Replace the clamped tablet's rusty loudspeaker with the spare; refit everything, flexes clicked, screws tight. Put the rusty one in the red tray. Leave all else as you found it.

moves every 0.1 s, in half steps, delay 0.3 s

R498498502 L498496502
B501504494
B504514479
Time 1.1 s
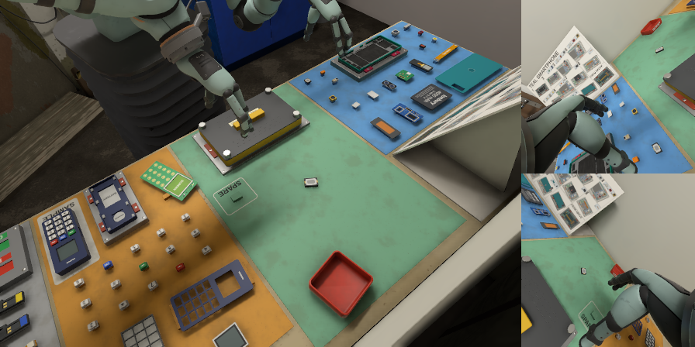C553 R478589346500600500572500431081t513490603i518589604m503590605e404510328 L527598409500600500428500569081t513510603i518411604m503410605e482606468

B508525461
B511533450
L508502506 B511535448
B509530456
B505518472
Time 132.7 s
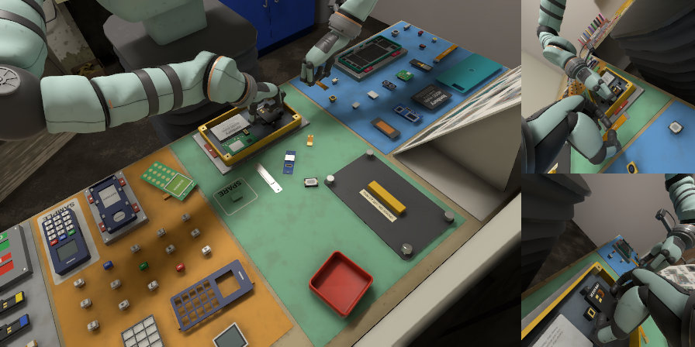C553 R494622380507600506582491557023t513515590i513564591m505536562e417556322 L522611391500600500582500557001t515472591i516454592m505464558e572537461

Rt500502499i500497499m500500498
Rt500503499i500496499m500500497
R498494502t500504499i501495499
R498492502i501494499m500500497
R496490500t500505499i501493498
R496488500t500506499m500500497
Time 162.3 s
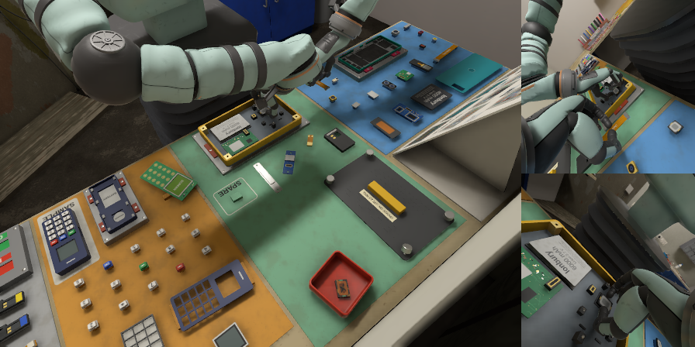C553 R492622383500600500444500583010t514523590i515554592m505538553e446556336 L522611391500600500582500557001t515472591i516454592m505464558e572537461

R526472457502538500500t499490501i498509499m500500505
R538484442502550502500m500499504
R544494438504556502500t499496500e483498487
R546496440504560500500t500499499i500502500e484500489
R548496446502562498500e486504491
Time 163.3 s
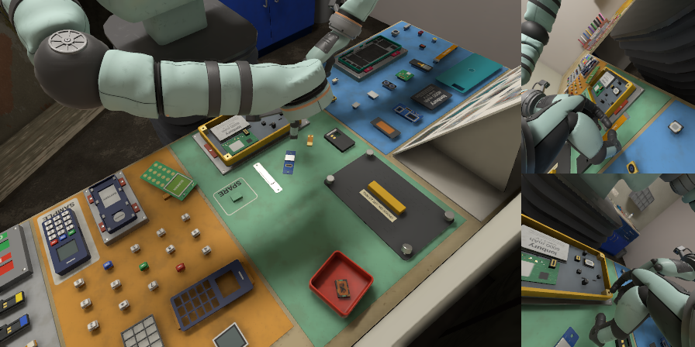C553 R509615363500600504512496599025t513513590i513566591m506536562e439552330 L522611391500600500582500557001t515472591i516454592m505464558e572537461

R554498502502560496500e512488504
R552502506502558496500e516480505
R546508508502552496500
R528518509500532496500
R510524506
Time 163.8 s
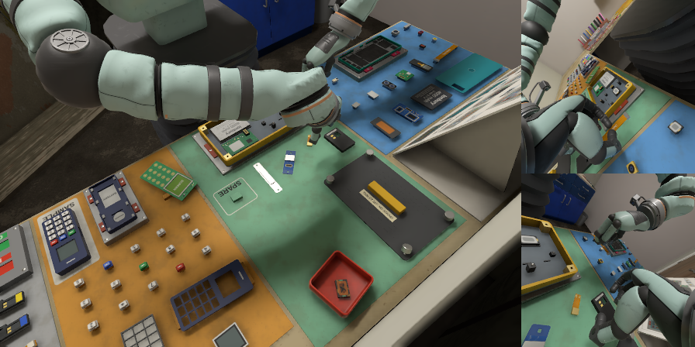C553 R526615359505600506569492572025t513514590i513566591m506536562e441550331 L522611391500600500582500557001t515472591i516454592m505464558e572537461

R500516504
hold
hold
hold
hold
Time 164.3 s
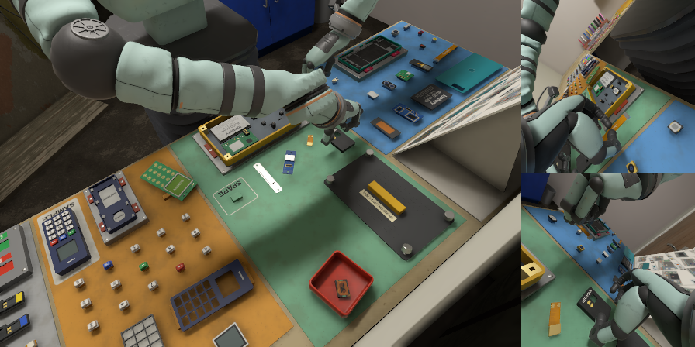C553 R532620360507600505581491557025t513514590i513566591m506536562e444551333 L522611391500600500582500557001t515472591i516454592m505464558e572537461

hold
R498506500500502500500
R498514500
R498516500
R498512500
R496508502
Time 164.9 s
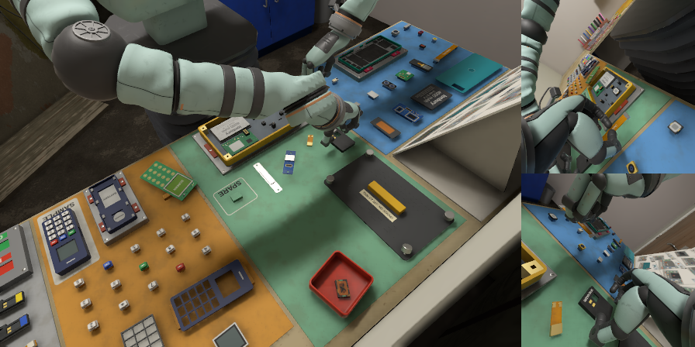C553 R532622360507600505582491557025t513514590i513566591m506536562e444552333 L522611391500600500582500557001t515472591i516454592m505464558e572537461

R496506502
hold
R498498500
R498498500t500502500i500497500
Rt500504500i500495500
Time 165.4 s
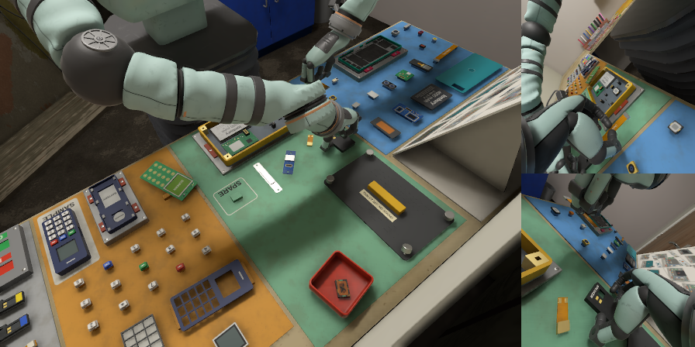C553 R532625360507600505582491557025t513514590i513566591m506536562e444555334 L522611391500600500582500557001t515472591i516454592m505464558e572537461

hold
Ri500495500
Rt500498500i500499500
Rt500500499i500497499
Rt500502500m500500498
R496496500t500504499i500496499m500500497
R496494500t500504500
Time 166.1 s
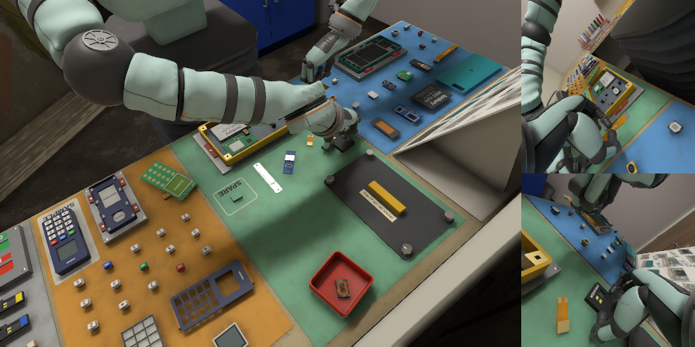C553 R532625360507600505582491557021t513515590i514561591m506536562e444555334 L522611391500600500582500557001t515472591i516454592m505464558e572537461

R498492500t501505499i501494499m500500497
R498490502t500505499i501493498m500500497
R496486502t500506499i501492498
R496484500t500507498m500500497
R496484500
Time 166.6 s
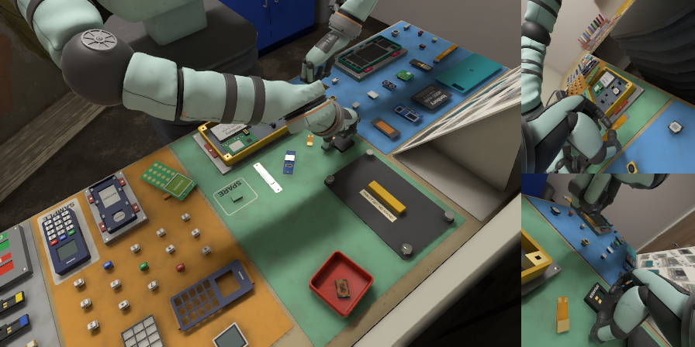C553 R532624360507600505582491557020t514516591i514561592m506536559e444554334 L522611391500600500582500557001t515472591i516454592m505464558e572537461

R498484502
Rm500501498
R498494500502500500500
R496496500
hold
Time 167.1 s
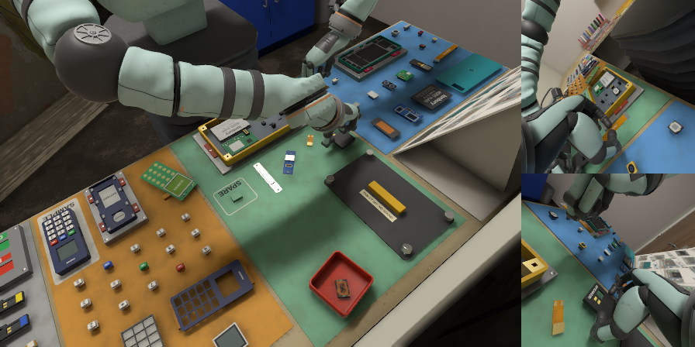C553 R532621360507600505582491557020t514516591i514561592m506536555e444552333 L522611391500600500582500557001t515472591i516454592m505464558e572537461

hold
Re498514502
R498496502e492530504
Re488542506
Re490538508
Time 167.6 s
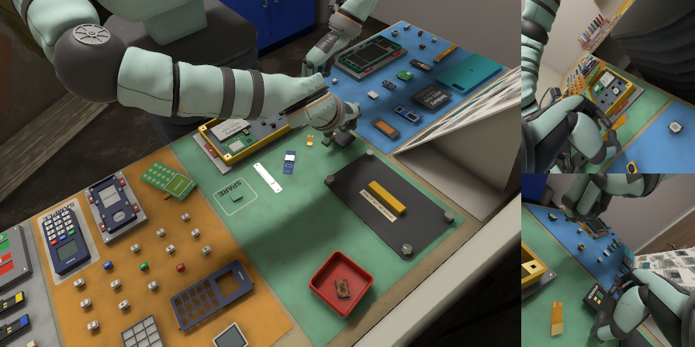C553 R532621360507600506582491557020t514516591i514561592m506537553e443553333 L522611391500600500582500557001t515472591i516454592m505464558e572537461

R496498500
hold
hold
hold
R494478500
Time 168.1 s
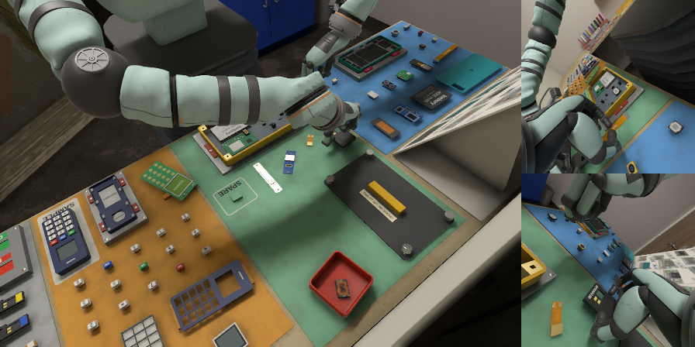C553 R532621360507600506582491557020t514516591i514561592m506537553e441560334 L522611391500600500582500557001t515472591i516454592m505464558e572537461

R480462499
R426466495
R372478491
R356488500500498500500
R367496517
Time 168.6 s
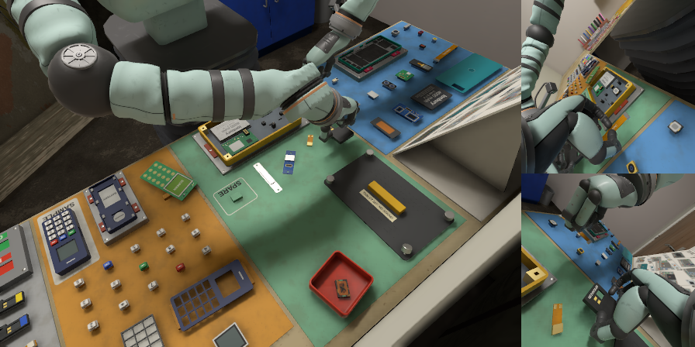C553 R528616359507600506582491557020t514516591i514561592m506537553e439557332 L522611391500600500582500557001t515472591i516454592m505464558e572537461

R400498544
R435498569502498502500
R467502585500496502500
R487504587
R496514560502498502500
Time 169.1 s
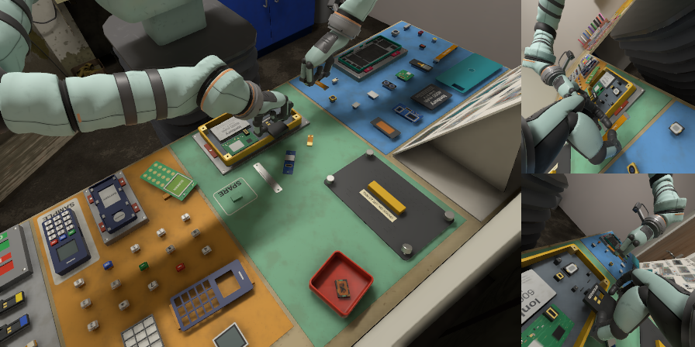C553 R495615367508600505581490557020t514516591i514561592m506537553e411552320 L521611391500600500582500557001t515472591i516454592m505464558e572537461

R497522528 Lt500496499i501505496
R496516510
hold
Lt500495497i501504498
hold
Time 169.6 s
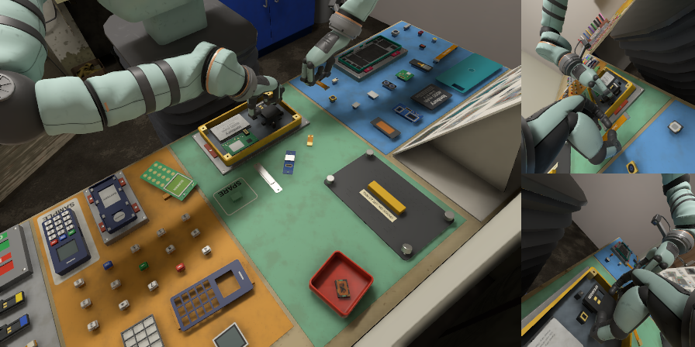C553 R494619380507600506581491559020t514516591i514561592m506537553e415559323 L522611391500600500582500557001t515473591i516455592m505464558e572537461

hold
R498500502
R498504500
R498506500
R498506502
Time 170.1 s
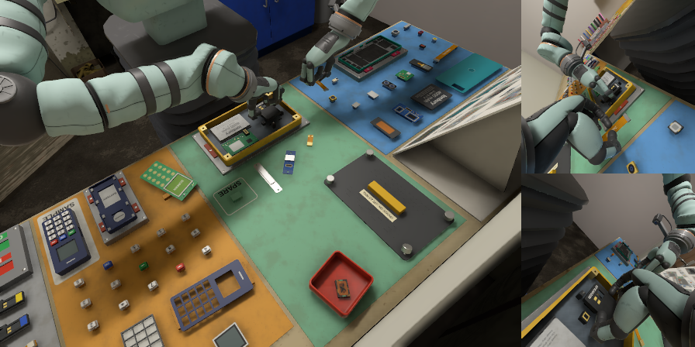C553 R494619380507600506581491559020t514516591i514561592m506537553e415559323 L522611391500600500582500557001t514473591i516455591m505464558e572537461

R498504502
R498502500
hold
R500498502
hold
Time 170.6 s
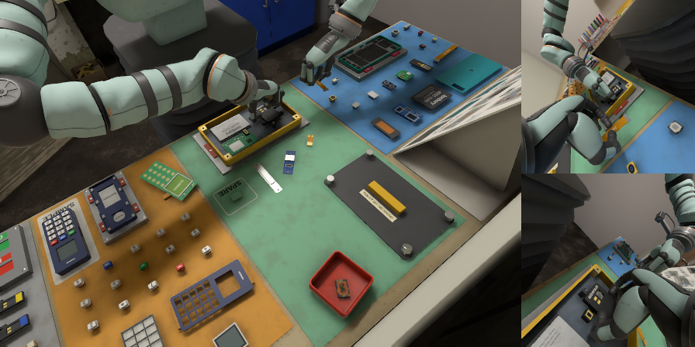C553 R494621380507600506581491559020t514516591i514561592m506537553e415560323 L522611391500600500582500557001t514473591i516455591m505464558e572537461

R500498500
hold
hold
R498498502
hold
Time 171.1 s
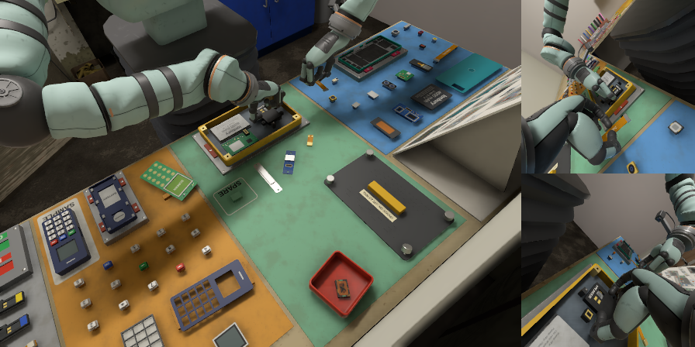C553 R494621380507600506581491559020t514516591i514561592m506537553e416560323 L521611391500600500582500557001t514473591i516455591m505464558e572537461

R496498502
hold
R498498500
hold
Rt500505499i501494498
Rt500502499i500498499
Rt500499500i500501500
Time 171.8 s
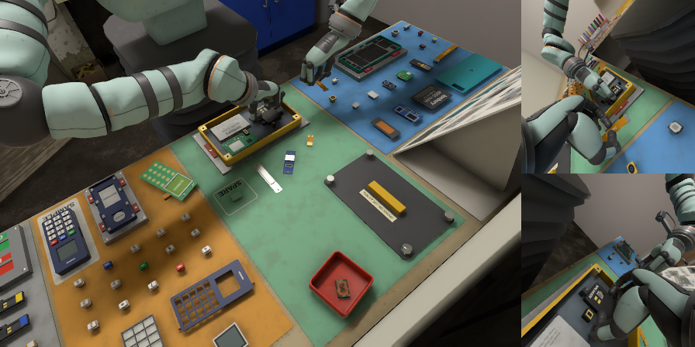C553 R494621380507600506581491559020t514516591i514561592m506537553e415560323 L522611391500600500582500557001t514473591i516455591m505464558e572537461

Rt500498500
Rt500497500i500502500
Rt499496500i499505500m500500502
Rt499498500m500500505
hold
R498494502i500500499m500500505
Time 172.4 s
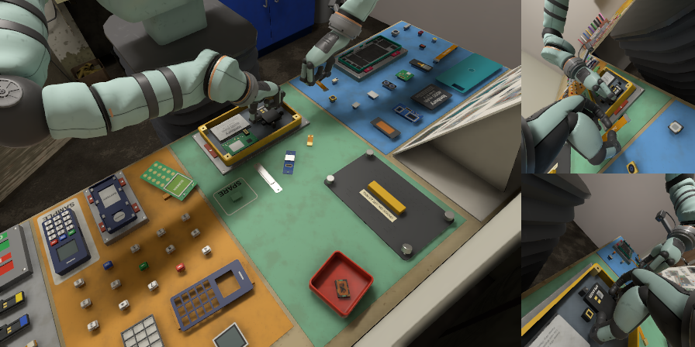C553 R494621380507600506581491559023t514514591i514562592m506537553e415560323 L522611391500600500582500557001t514473591i516455591m505464558e572537461

R498480500m500499504
R498466494500504500500t501503500i501497500m500499504
R501466472500520502500t501509500i501492500
R506474446500538504500t501507500i500498500
R515486433500550506500t500502499i500498499m500500499
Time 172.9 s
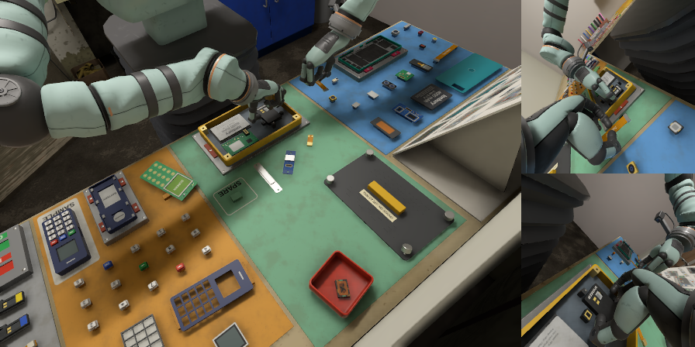C553 R494620380507600506581491559026t513513591i513565591m506537560e415559323 L522611391500600500582500557001t514473591i516455591m505464558e572537461

R531494433500556508500t500499500i500496500m500501500
R554496444502558508500t501504500
R572498457502558506500t500502500m500500501
R579508473502554506500t500504500i500497500
R573518485502546504500
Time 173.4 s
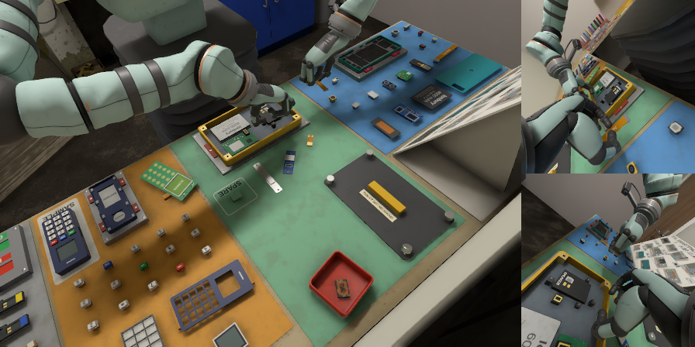C553 R500615365503600505598496521017t514518591i514559591m506537562e414559322 L521611391500600500582500557001t514473591i516455592m505464558e572537461

R546524494500526502500t500503500
R516524499500508500500t500500499i500498499m500500499
R500514502t500499500i500499500m499500500
Rt500499500i500499500
Rt500502499i500497499m500500499
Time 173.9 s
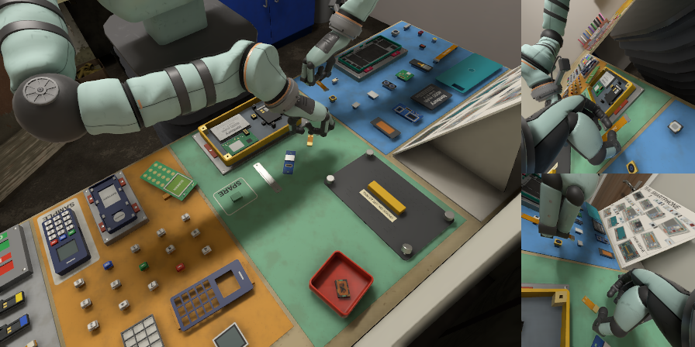C553 R516619359500600507599501483010t514523591i514555592m506536562e426564328 L522611391500600500582500557001t514473591i516455592m505464558e572537461

Rt500501500i500499500m501500500
Ri500501500
R498498500m500500501
R498504500
R498512500500502498500
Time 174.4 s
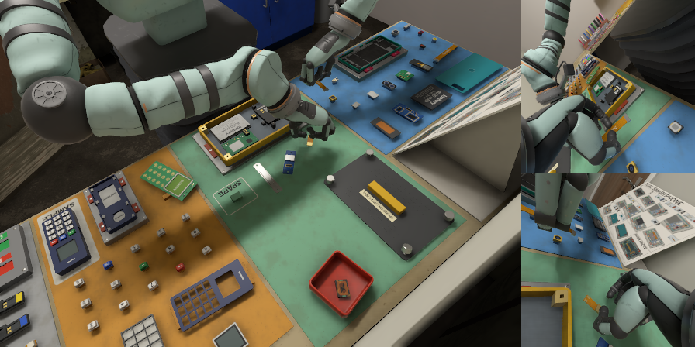C553 R516621359501600507599500483008t514524590i515553591m506536562e426566329 L522611391500600500582500557001t514473591i516455592m505464558e572537461

R496516500
R496514500
R498510500
R498506502
R498504502
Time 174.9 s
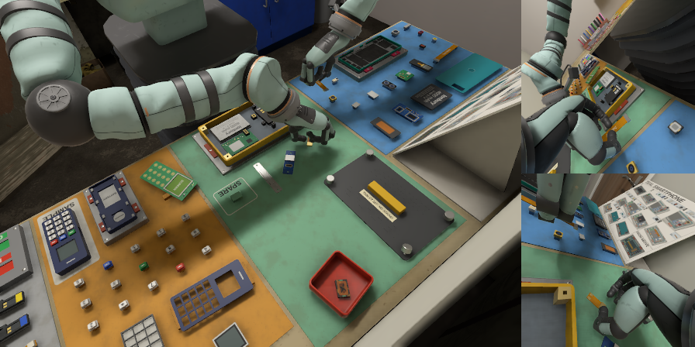C553 R516624359502600507598500482009t514523590i515555591m505536562e426568329 L522611391500600500582500557001t514473591i516455592m505464558e572537461

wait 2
R498498500t500503500i500498500
Rt501505500i501495500
hold
Ri500495500
Ri500495500
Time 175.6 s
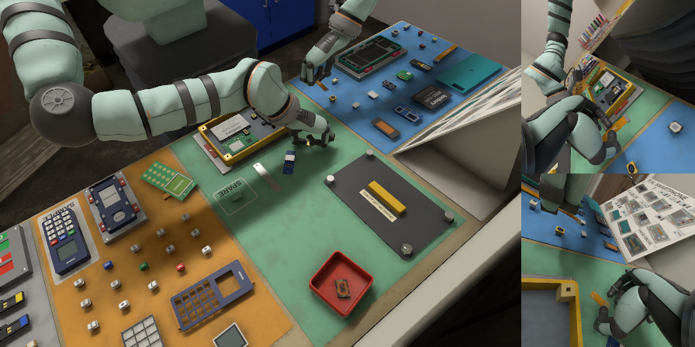C553 R517626359502600507598500482008t514525590i515554591m505536562e426569330 L522611391500600500582500557001t514473591i516455592m505464558e572537461

Rt500501500
Rt500501500i501495500
Rt500500499i500499499
Rt500502498i500497498m500500498
Rt500503498m500500497
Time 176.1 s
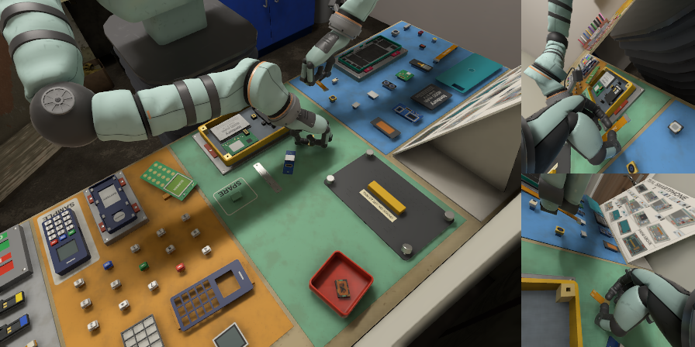C553 R517626359502600507598500482001t515528591i515548592m505536562e426569330 L522611391500600500582500557001t514473591i516455592m505464558e572537461

Rt500505498i501496498
R496496500m500500497
R496494500m500500497
R498492500i501495498
R498490500m500500497
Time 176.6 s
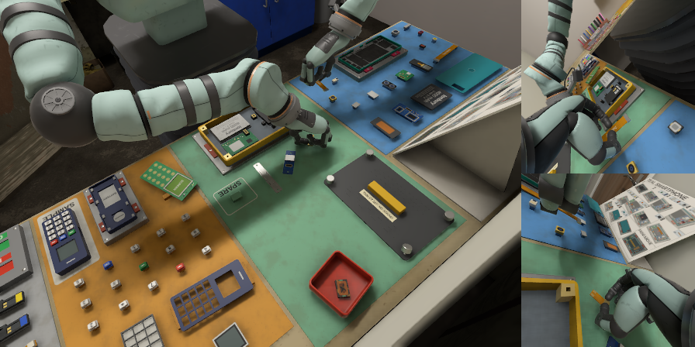C553 R517626359502600507598500482001t515528590i515547591m505536560e426569330 L522611391500600500582500557001t514473591i516455592m505464558e572537461

R498486502
R498484502
R498484500m500500498
R498486500
R498490500
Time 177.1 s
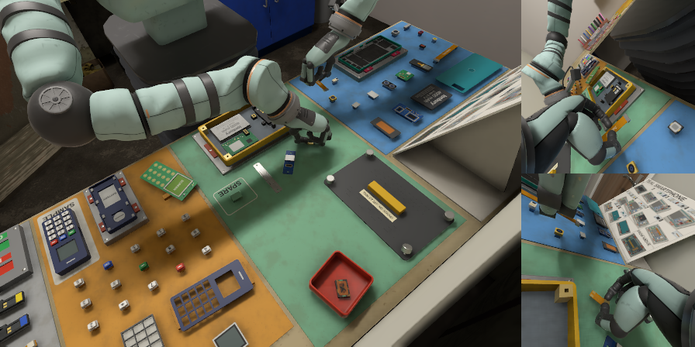C553 R517624359502600507598500482001t515529590i516547592m505536556e426568330 L522611391500600500582500557001t514473591i516455592m505464558e572537461

Rt501504499m500501499
hold
hold
R496480502
R492464504500504500500e502478490
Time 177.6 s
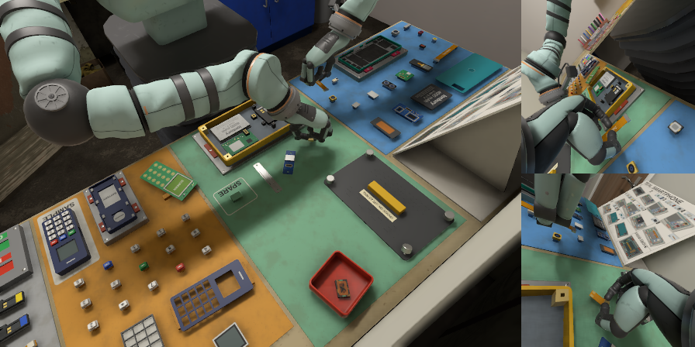C553 R517622358502600507598500482001t515528590i516547592m505537554e426567329 L522611391500600500582500557001t514473591i516455592m505464558e572537461

R473464517500518500500
R451472530500534500500
R436482541500548500500
R424492549500556502500
R420498551500558502500
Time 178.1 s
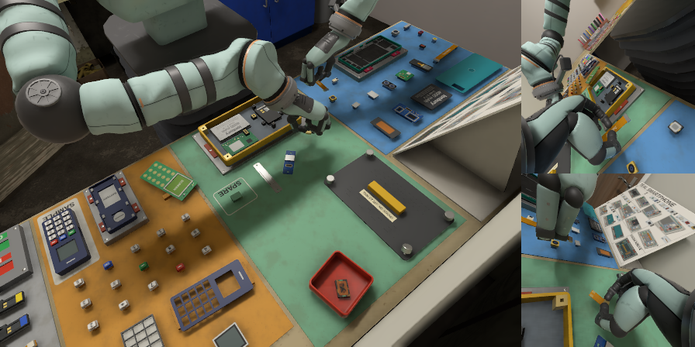C553 R514617360502600507597500476001t515528591i516547592m505537553e425565328 L522611391500600500582500557001t514473591i516455592m505464558e572537461

R420500551500560500500
R424502549500558500500
R436506543498550502500e496576562
R459516528498530502500e496548542
R482522513
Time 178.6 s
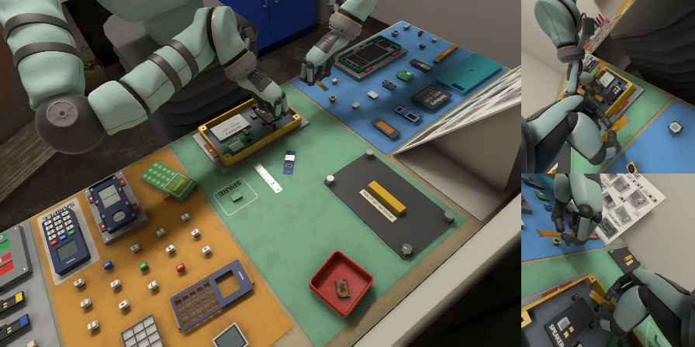C553 R493615374506600505569500428001t515528591i516547592m505537553e421582337 L522611391500600500582500557001t514473591i516455592m505464558e572537461

R494516502
R496504500
hold
hold
R498502500500504500500
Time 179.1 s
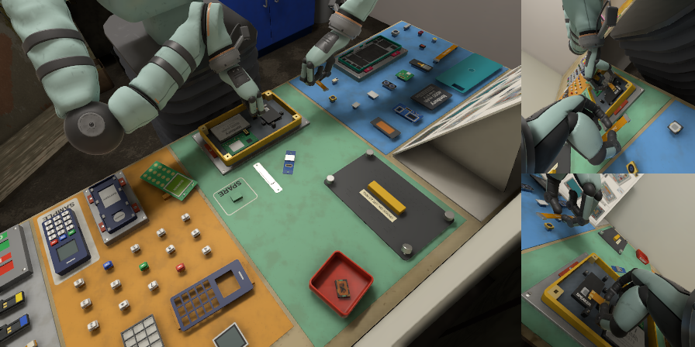C553 R486619379506600504555500416001t515528591i516547592m505537553e421588343 L522611391500600500582500557001t514473591i516455592m505464558e572537461

R496504500500506500500
R496504500
R498502500
R498500500
Rt500503499i500496498
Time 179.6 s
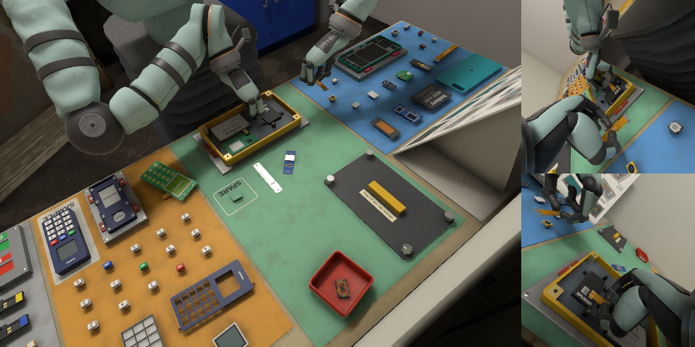C553 R486620379506600504553500415001t515528591i516547592m505537553e420589344 L522611391500600500582500557001t514473591i516455592m505464558e572537461

Rt500501499i500499499
R498498500t500499500i500501500
Ri500502500
Rt500498500i500502500
Rt500497500i500503500
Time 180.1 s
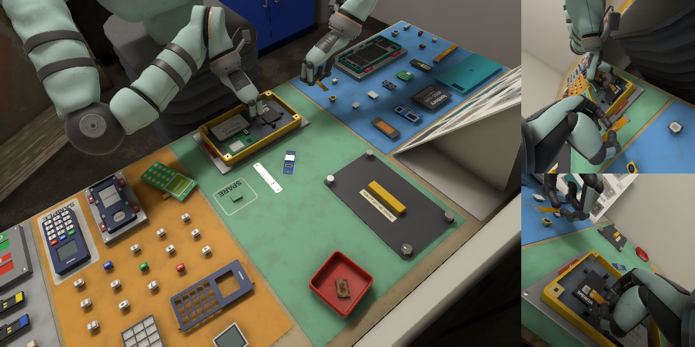C553 R486621379506600504553500415001t515528591i516547592m505537553e420589344 L522611391500600500582500557001t514473591i516455592m505464558e572537461

Ri500505500m500499503
Rt500499500m500500505
R498496502t500503500i500496500m500499509
R498490502t500505500i500495500
R498482502500494500500t500505500i500495500m500500504
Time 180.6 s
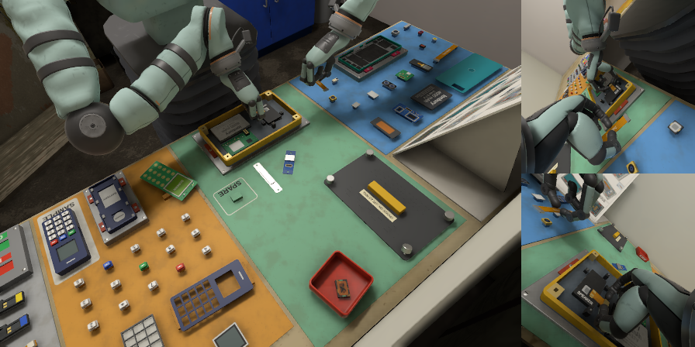C553 R486621379506600504553500415006t515526590i516551592m505537554e420589344 L522611391500600500582500557001t514473591i516455592m505464558e572537461

R500486504498482502500i500495500
R500494504498474502500t500503500i501495499
R502496504498468502500t500503500i501495499
R502496504496466504500t499504500e509456466
R502496504496468504500t500504500
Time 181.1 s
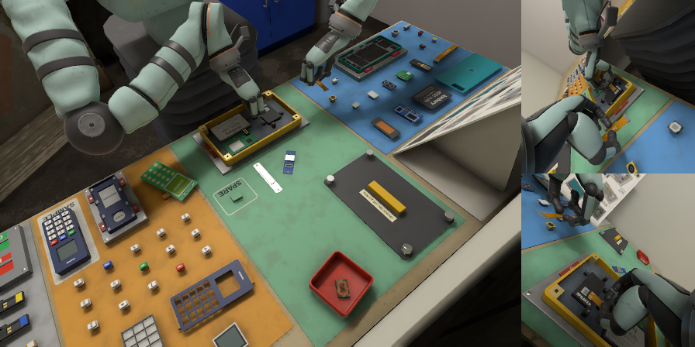C553 R486619379504600503560500420000t515530591i516546592m505536562e421586340 L522611391500600500582500557001t514473591i516455592m505464558e572537461

R502496504498468502500t500504500
R502498506498470502500t500501499i500498499
R500498504498476502500t500502498i500497498m500500498
R500496502498486500500m500500497
hold
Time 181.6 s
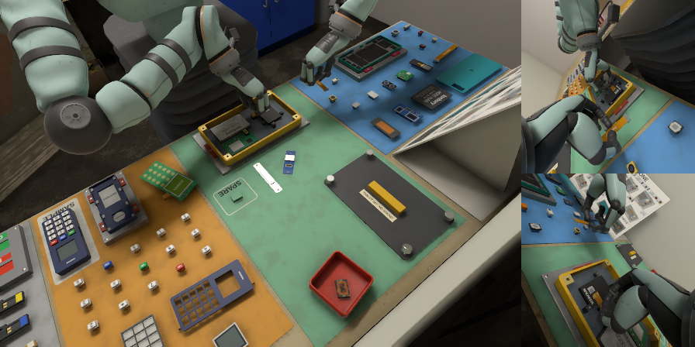C553 R487619380501600501582500442000t515534591i516543592m505536562e422576333 L522611391500600500582500557001t514473591i516455592m505464558e572537461

Rm500500497
hold
R498498500
R498504500
R498512500m500500499
R498512500
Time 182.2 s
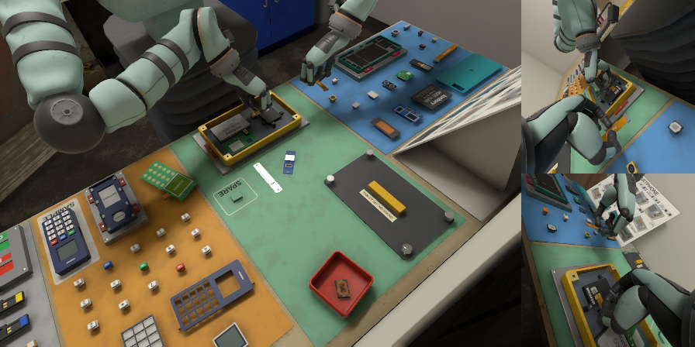C553 R488619380500600500586500450000t514533590i516542591m506537558e422575332 L522611391500600500582500557001t514473591i516455592m505464558e572537461

R496510502
R496508502
R496512500t501505497i501494497
R496516500502498502500t502509496i502491496m500500499
R496518500t502510495i502491495m500500498
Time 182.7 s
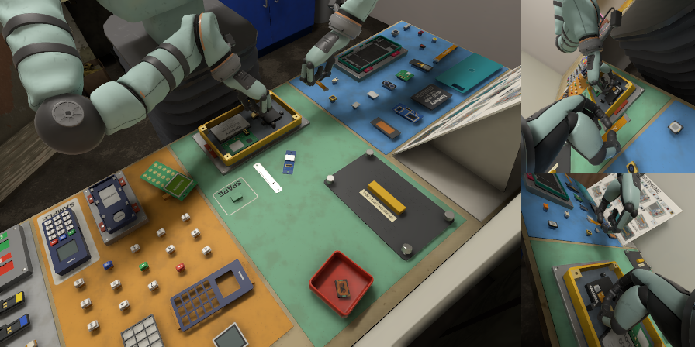C553 R488621380501600500586499449000t515534590i516542591m506537557e421576333 L522611391500600500582500557001t514473591i516455592m505464558e572537461

R496518500500500502500t501510496i502491496m500500497
Re502502502
hold
Rm500501499
R496516502m500501499
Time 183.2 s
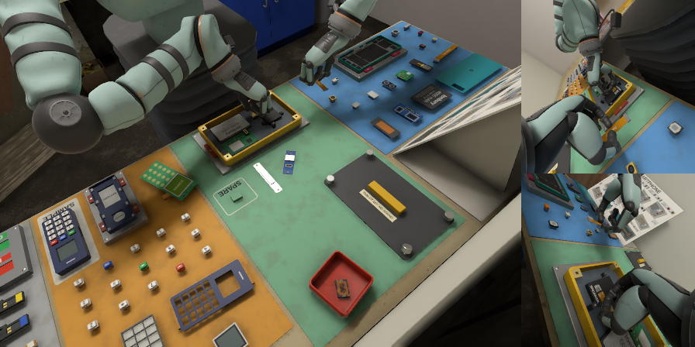C553 R488622380501600500587499450000t515534589i516542589m506537555e421575332 L521611391500600500582500557001t514473591i516455592m505464558e572537461

R496502502m500501499
R498484498
R509466480500492502500t501504498i501497498m500500501
R520456459500486500500t500494500i499508500m500499505
R532470441500480500500t499488501i498516501m500500506
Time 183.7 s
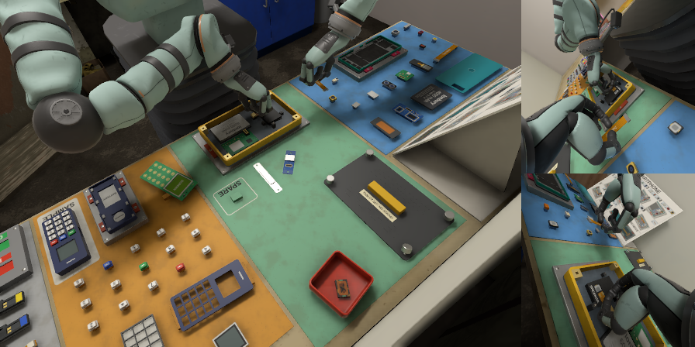C553 R488621380501600500586500450000t515534590i516542590m506538553e422575332 L521611391500600500582500557001t514473591i516455592m505464558e572537461

R541488426500474500500t499487502i498515501e477442465
R545496418500472498500m499500505e477446471
R545498418500474498500t500496500
R539506428500476498500
R532514443500480498500
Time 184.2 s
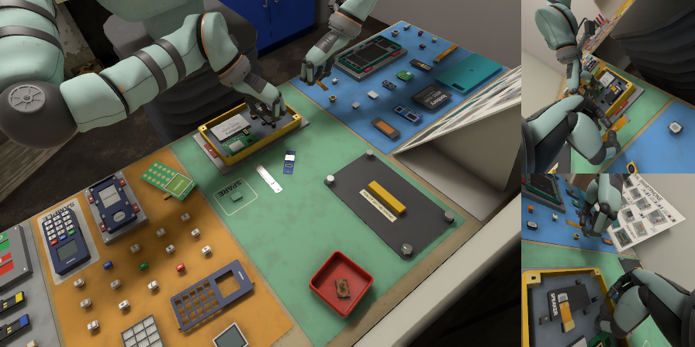C553 R495615367499600500593501463009t514525591i515554592m506537559e419563325 L521611391500600500582500557001t514473591i516455592m505464558e572537461

R519522465500488500500
R504524488
R498516500
hold
hold
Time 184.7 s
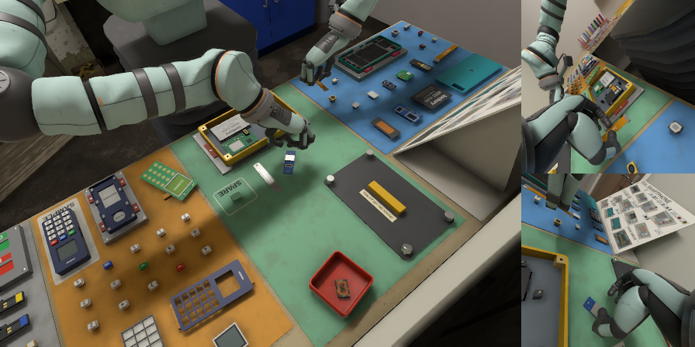C553 R505619349499600500598501483014t514521591i515558592m505537562e417558322 L522611391500600500582500557001t514473591i516455592m505464558e572537461

hold
R498506500500500498500
R500514500
R500516500
R498514500
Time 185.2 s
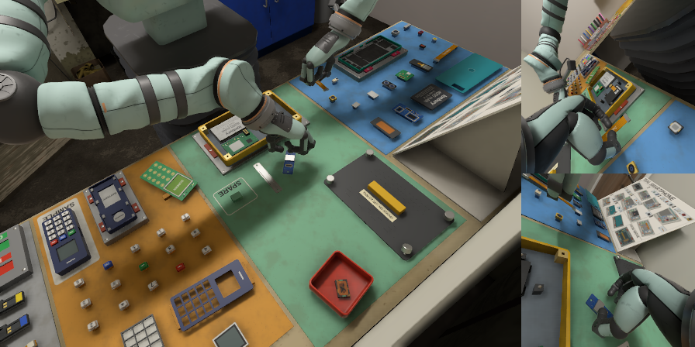C553 R505621350500600500598500483014t514521591i515558592m505537562e416558323 L522611391500600500582500557001t514473591i516455592m505464558e572537461

R498508500498502498500
R498504502
R498502502500500500500
hold
hold
